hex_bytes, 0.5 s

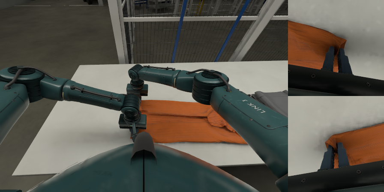R -35 517 423, -1 100 0, 100 1 -4, 10. L -46 517 234, 0 100 0, -100 0 4, 11. Base. Head 0 48. Camera 1348, 0 74 67, 100 0 0

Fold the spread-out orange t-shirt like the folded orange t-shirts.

8017A38307FE7F8802BE17FD86382E7FF804807BC5800800800800800
